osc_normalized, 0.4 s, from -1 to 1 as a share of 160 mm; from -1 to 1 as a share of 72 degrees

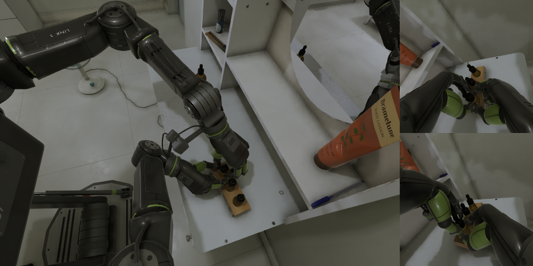R 550 17 39, 84 24 -48, 27 -96 1, 7, tips 15 33 123, 16 65 125, 7 45 62, -10 43 56, -22 41 51. L 558 17 71, 0 0 -100, -69 72 0, 28, tips 15 -25 124, 24 -69 125, 6 -68 125, -10 -40 63, -21 -39 57. Base. Camera 428 -161 594, 13 50 -86, 98 -19 4

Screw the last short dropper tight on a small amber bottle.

[0.000, 0.000, 0.000, 0.000, 0.000, 0.000, 1.00, 0.000, 0.000, 0.000, 0.000, 0.000, 0.000, 0.000, 0.000, 0.000, 0.000, 0.000, 0.000, 0.000, 0.000, 0.000, 0.000, 0.003, -0.003, 0.002, 0.002, 0.451, 0.43, 0.000, 0.000, 0.000, 0.000, 0.000, 0.000, 0.000, 0.000, 0.000, 0.000, 0.002, 0.010, -0.002, 0.002, 0.008, 0.000, 0.000, 0.000]
